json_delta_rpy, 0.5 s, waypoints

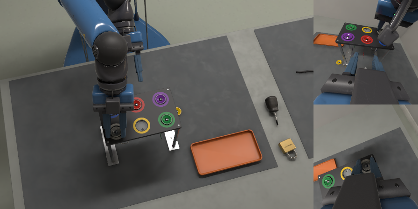R 703 -158 201, 55 -16 -82, -28 -96 0, 27. L 563 -77 178, 88 -13 -47, -15 -99 0, 44. Camera 1042 -199 1128, -37 16 -91, 33 94 3

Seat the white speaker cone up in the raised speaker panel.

{"right": {"position": {"x": -0.2, "y": 1.5, "z": -0.3}, "rotation": {"roll": 0.0, "pitch": 0.0, "yaw": 21.8}, "grip": 0.20}, "left": {"position": {"x": -0.1, "y": -0.2, "z": 0.0}, "rotation": {"roll": 0.2, "pitch": 0.7, "yaw": 0.4}}}
